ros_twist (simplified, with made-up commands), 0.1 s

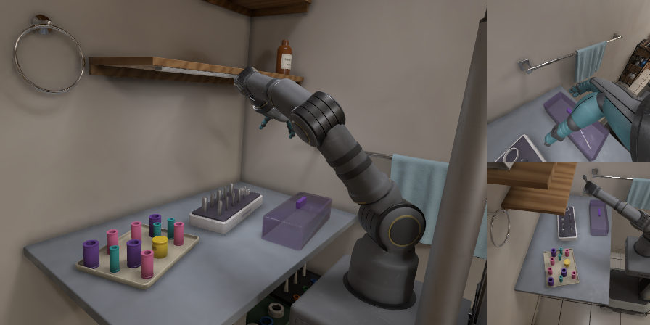R 481 -192 335, 44 -51 -74, -84 -52 -14, 81, tips 13 -10 103, 18 89 104, 3 90 105. Base. Camera -79 692 466, 60 -77 -23, -78 -62 6

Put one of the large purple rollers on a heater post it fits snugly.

twist: {linear: {x: 0.103, y: 0.029, z: -0.203}, angular: {x: 0.19, y: 0.46, z: 0.93}}
gripper: {position: 0.081}
thumb: {thumb_x: 0.000, thumb_y: 0.000, thumb_z: 0.000}
index: {index_x: 0.000, index_y: 0.000, index_z: 0.000}
middle: {middle_x: 0.000, middle_y: 0.000, middle_z: 0.000}
cmd_vel: {linear: {x: 0.000, y: 0.000}, angular: {z: 0.00}}
